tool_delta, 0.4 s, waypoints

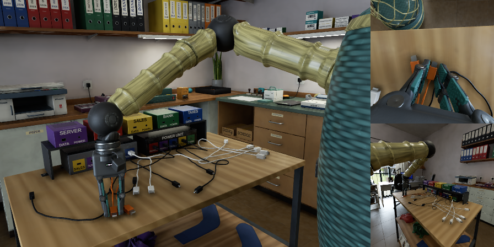R -198 374 675, 3 99 -11, -96 0 -29, 23. Base. Camera 398, -1 23 97, 100 2 0

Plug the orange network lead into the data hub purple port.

R479500500500500501500 B500500500
